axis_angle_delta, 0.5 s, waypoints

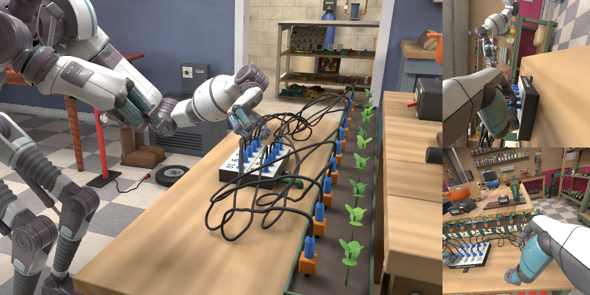R 702 -296 196, 17 62 -76, 97 -25 1, 50, tips 21 9 154, 21 106 155, 9 55 93. L 820 70 50, 65 -47 -60, 37 88 -29, 3, tips 17 -41 132, 26 -73 138, 9 -56 79. Base. Camera 1084 -856 409, -35 86 -37, 93 37 0

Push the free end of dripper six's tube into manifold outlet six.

right position: 0.1 0.0 0.0; gripper: 5.0; thumb: 0.1 0.0 0.0; middle: 0.0 0.0 -0.1
left position: -4.6 3.5 2.0; rotation: -0.48 0.65 0.59 5.6; gripper: 3.1; thumb: 0.5 2.0 0.7; index: -0.2 -1.9 -0.2; middle: 0.0 0.1 1.3
base: 0.0 0.0 0.0
